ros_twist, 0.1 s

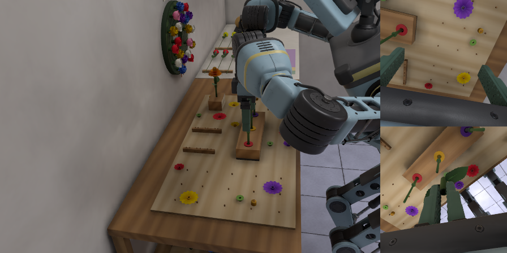R 443 -2 1055, 0 0 -100, -49 -87 0, 10. L 438 221 1043, 0 0 -100, 0 100 0, 110. Base. Camera 332 1062 1545, 28 -80 -53, -96 -26 -10

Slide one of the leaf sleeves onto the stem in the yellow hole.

right_twist: {linear: {x: 0.034, y: 0.011, z: -0.019}, angular: {x: 0.00, y: 0.00, z: 0.00}}
right_gripper: {position: 0.007}
left_twist: {linear: {x: 0.000, y: 0.000, z: 0.000}, angular: {x: 0.00, y: 0.00, z: 0.00}}
left_gripper: {position: 0.110}
cmd_vel: {linear: {x: 0.000, y: 0.000}, angular: {z: 0.00}}
